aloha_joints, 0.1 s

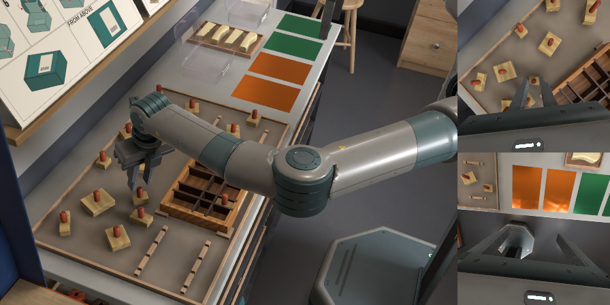R joints 106 45 -84 122 -72 98 -101, 482 -202 261, 0 0 -100, 0 -100 0, 128. L joints 87 56 -92 73 93 -71 -14, 730 475 80, 22 -13 -97, -50 -86 0, 29. Torso joints 639. Base. Camera 251 1202 953, 25 -70 -66, -91 -40 8
[1.518, 0.972, -1.600, 1.273, 1.618, -1.236, -0.238, 0.23, 1.844, 0.792, -1.473, 2.132, -1.253, 1.711, -1.768, 1.00, 0.639, 0.000, 0.000, 0.000]

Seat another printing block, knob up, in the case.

[1.503, 0.971, -1.600, 1.270, 1.613, -1.221, -0.240, 0.23, 1.843, 0.791, -1.474, 2.132, -1.253, 1.711, -1.769, 1.00, 0.639, 0.000, 0.000, 0.000]
